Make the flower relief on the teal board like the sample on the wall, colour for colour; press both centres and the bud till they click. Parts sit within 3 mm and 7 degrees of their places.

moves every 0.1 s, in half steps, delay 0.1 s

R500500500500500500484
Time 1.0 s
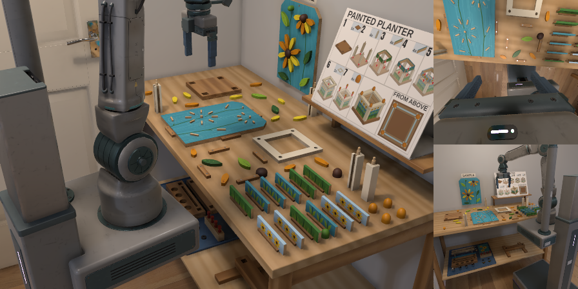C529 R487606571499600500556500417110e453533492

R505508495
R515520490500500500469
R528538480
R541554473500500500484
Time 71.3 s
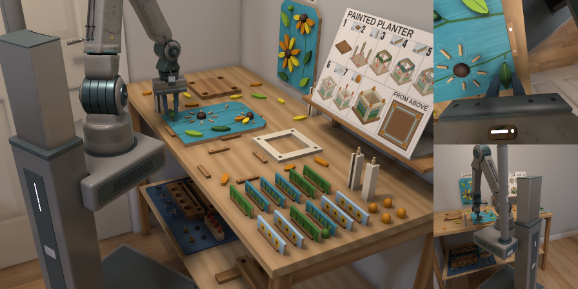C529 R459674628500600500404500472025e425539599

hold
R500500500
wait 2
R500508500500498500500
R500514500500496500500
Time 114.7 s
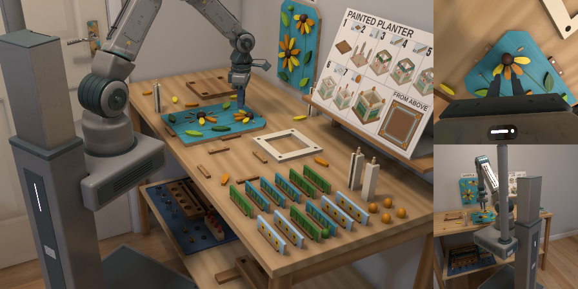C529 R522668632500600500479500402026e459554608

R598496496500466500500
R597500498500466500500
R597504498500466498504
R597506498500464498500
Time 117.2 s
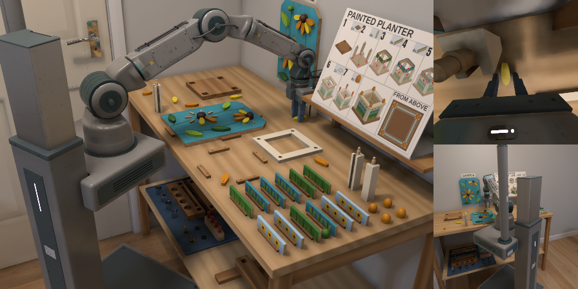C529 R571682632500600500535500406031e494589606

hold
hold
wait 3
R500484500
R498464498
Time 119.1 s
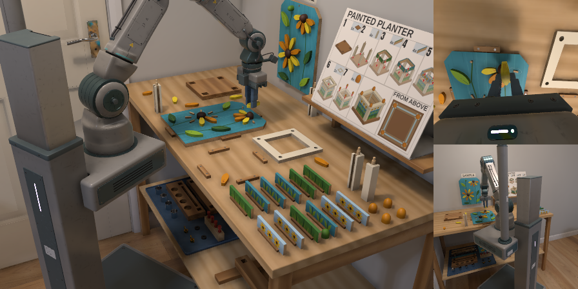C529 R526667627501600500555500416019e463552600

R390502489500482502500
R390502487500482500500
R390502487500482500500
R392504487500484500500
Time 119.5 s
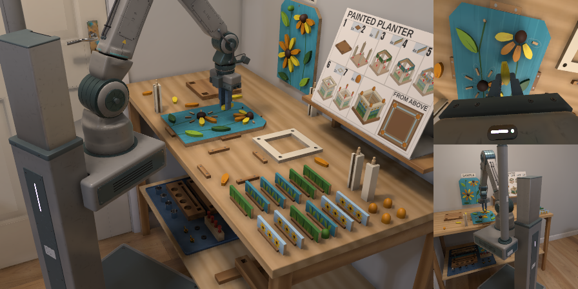C529 R503667624500600500565500424019e451544594

R396510488498486502500
R404518491498490502500
R429526493
R453530496500498500500
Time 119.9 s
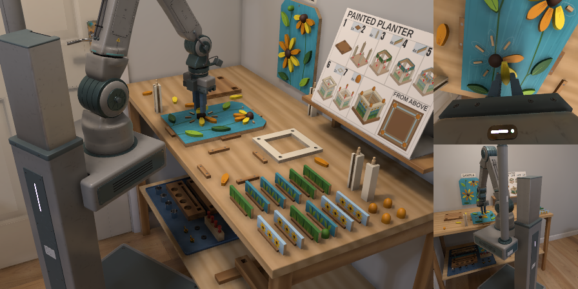C529 R482669621500600500573500431019e441539590

R477526497
R492518499
hold
hold
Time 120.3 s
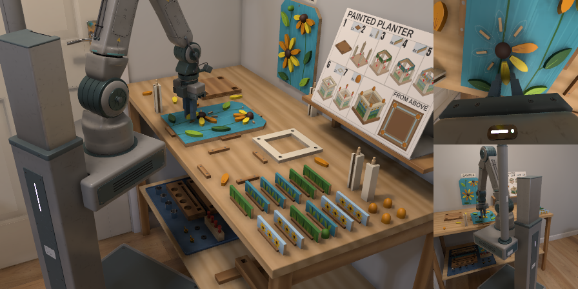C529 R476674621500600500573500432019e441540592

hold
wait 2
R498508502
R498514502
R498516502
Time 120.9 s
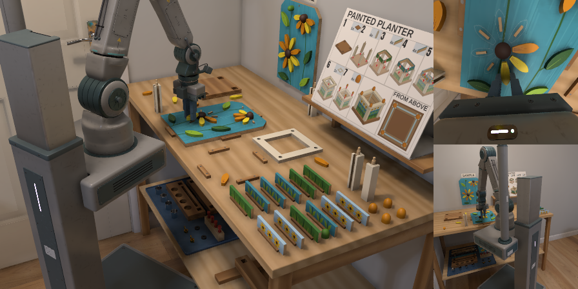C529 R475675621500600500573500432019e442540593

R500514500
R500514498
R500514500
R500508500
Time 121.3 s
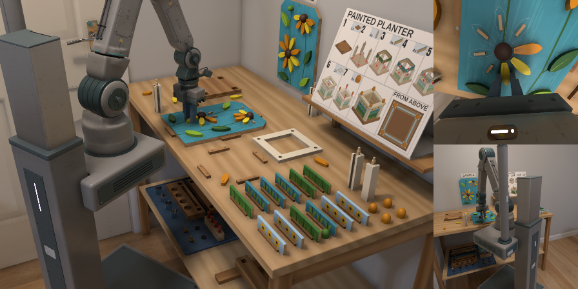C529 R475678621500600500573500432019e444541595

R500504500
hold
hold
R500504500500498500510
R500504500500498500507
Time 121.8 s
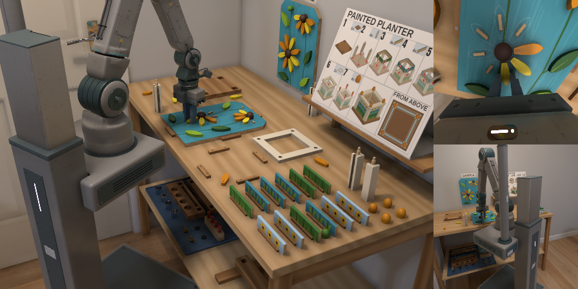C529 R475679621500600500573500432019e444542596

hold
hold
R500490500
R500474500
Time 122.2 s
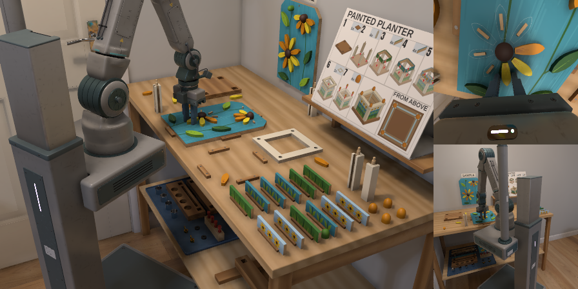C529 R475679621500600500574500432026e445542596

R505456487
R512442464500498500500
R521444437500494500500
R528460412500488500500
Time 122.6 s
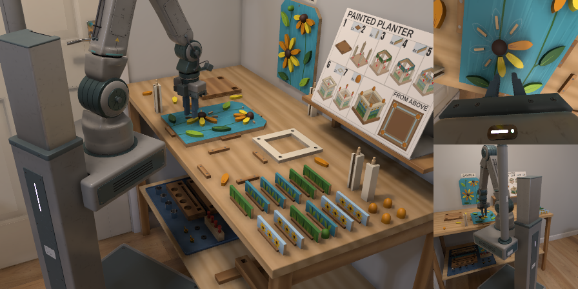C529 R477670616500600500574500433026e440538589

R534482397500484500503
R537494389498482500500
R537500389498480500500
R535502389498478500500
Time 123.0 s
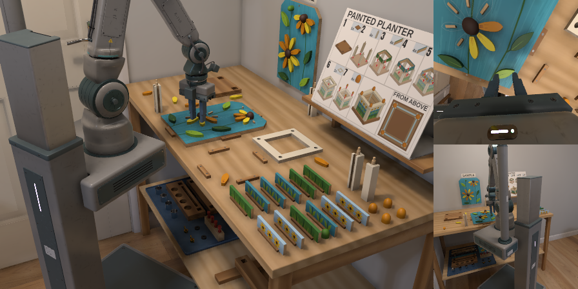C529 R484666596500600500582500442029e437535577

R535504389498478500500
R537504389498478500500
R537504389498478500503
R535504389500478500500
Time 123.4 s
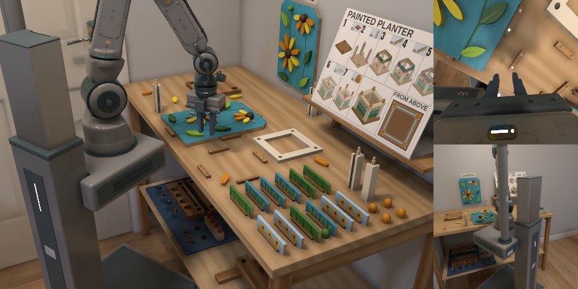C529 R491667573500600500590501456029e440535571

R535504389500478498500
R535504389498478498500
R535508393498480500500
R532516397498484500500
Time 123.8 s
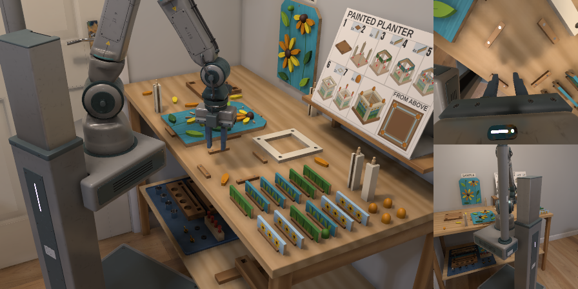C529 R498667551500600500595500470032e447537566

R526526416498490500500
R517536442
R511534471500498500500
R505524487
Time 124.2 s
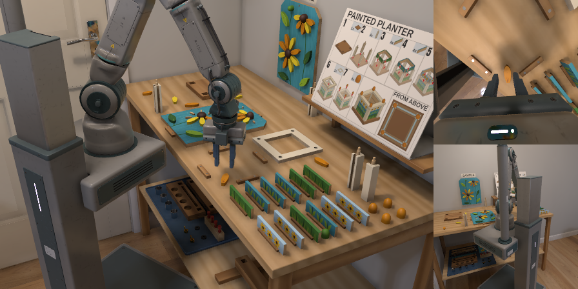C529 R503673536499600500597501476032e458541560

R500512498
hold
hold
hold
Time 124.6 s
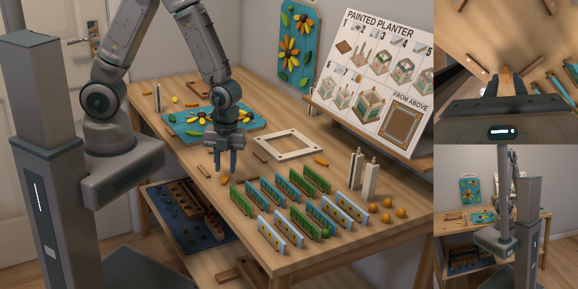C529 R503675535500600500597501476032e461543558

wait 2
R502508500
R502518500500498500500
R502526500
R500528500
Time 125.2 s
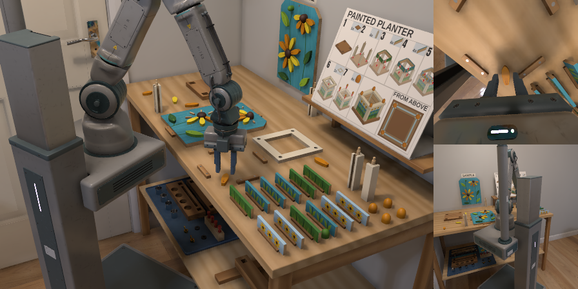C529 R503677535500600500597500476032e463544558

R500524500
R498518502
R500508500
hold
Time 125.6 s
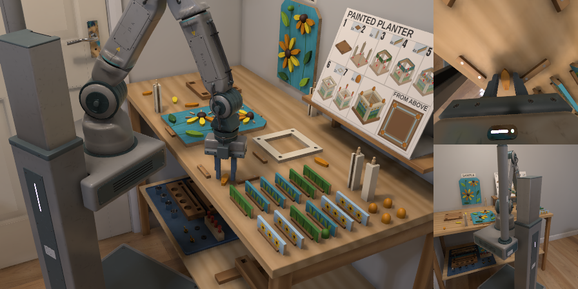C529 R503682535499600500597501477032e467546556

hold
R500500500500500500468
hold
hold
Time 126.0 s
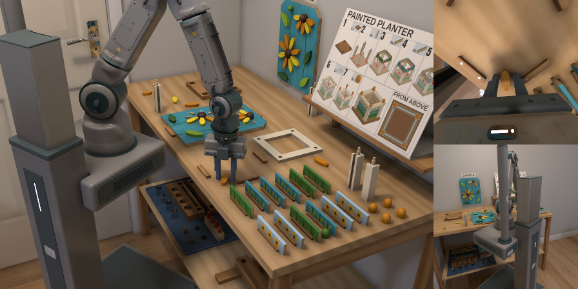C529 R503682535500600500597500477024e467546556

hold
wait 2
R500484500
R498464504
R496440517
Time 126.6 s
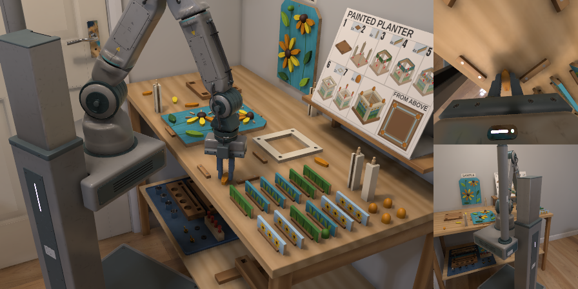C529 R503680535499600500597501477019e466546556

R494430535500498500500
R490438566500496500500
R485456592500494500500
R481478607500494500500
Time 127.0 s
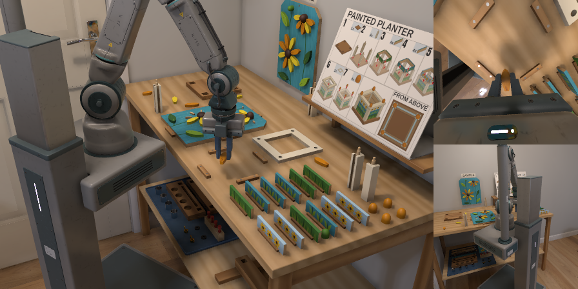C529 R502668545500600500598500479019e454539562

R481492611500492500500
R482500613500490500500
R482500615500490502500
R482502613502492502500
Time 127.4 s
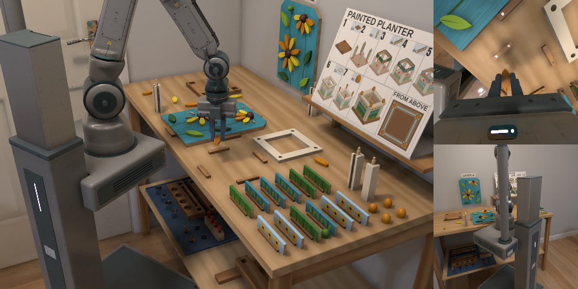C529 R498666567500600499599500485019e446537569

R482502613502492500500
R482502613502490500500
R480502615502490500500
R482502613502490500500
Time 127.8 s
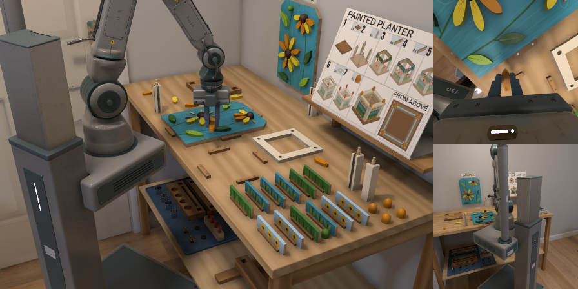C529 R494666590500600500600500491019e444537575

R482502613500490500500
R482502613500490500500
R480504613502492500500
R482504613502492500500
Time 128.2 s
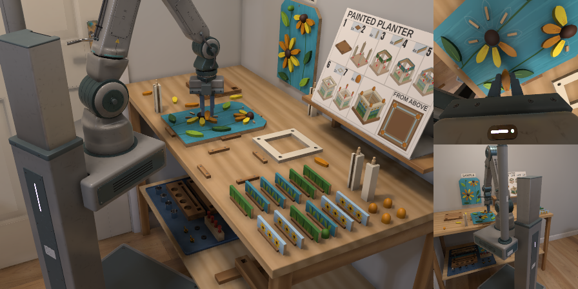C529 R490667613500600499600500498019e445538584

R481504611502492502500
R481508609500492502500e505522560
R484516599
R487526574
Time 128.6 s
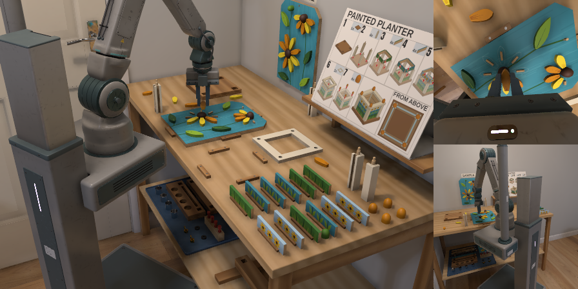C529 R486668635499600499600501503019e446542594

R492532547
R497526523502498500500
R499516508
hold
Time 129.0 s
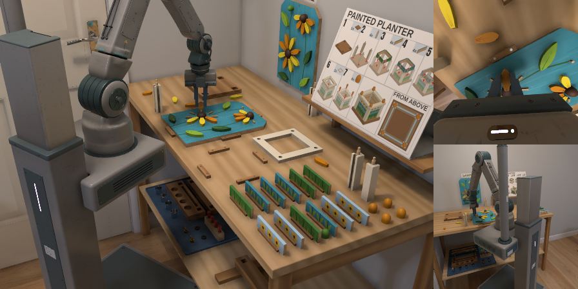C529 R485674644500600500600500504019e448546603

R500502498
hold
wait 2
R500508498
R500514498500498500500
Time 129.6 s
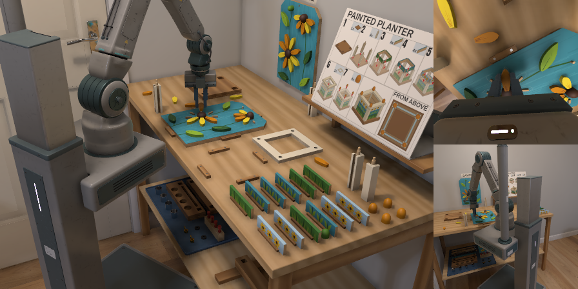C529 R485674644500600500600500504019e448547604

R500518498
R502514500
R502514500
R500514500
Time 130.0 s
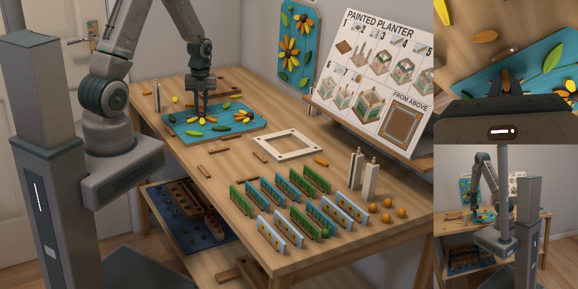C529 R485678644500600500600500505019e450548605

hold
hold
R500504500500500500510
R500504500500500500507
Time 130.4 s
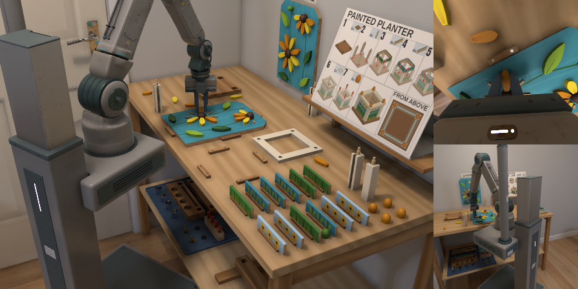C529 R485679644500600500600500505019e451549606

hold
hold
R500496500
R500482500
R496466502
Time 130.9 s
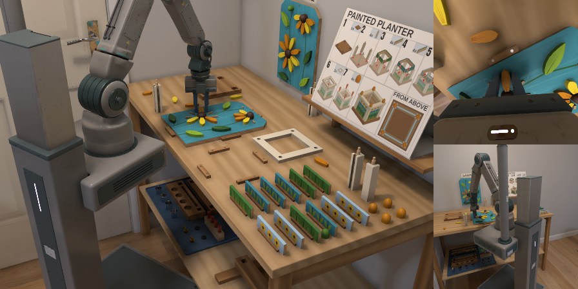C529 R485679644500600500600500505026e451549606

R484448518
R471442540500498500500
R451454564
R437474582500496500503
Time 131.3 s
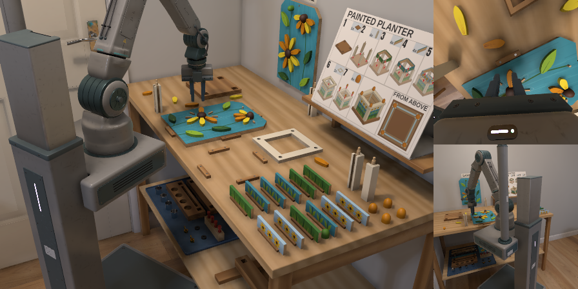C529 R481669649500600500600500506026e445545603

R430494591500496500500
R430504591500496500500
R434516587500496500500
R439524580500496500500
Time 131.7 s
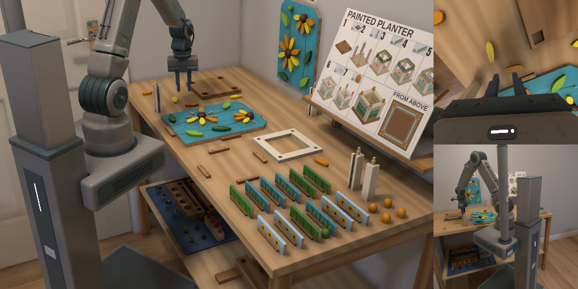C529 R467667667500600500600500508029e440547609

R455532560
R472536538
R488530516502500502503
R497520504
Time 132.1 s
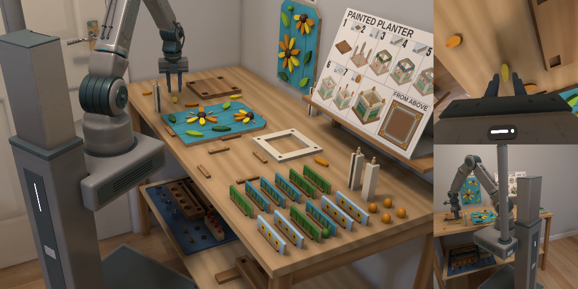C529 R459674678500600499600500509029e437553619

hold
hold
hold
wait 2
R498508500
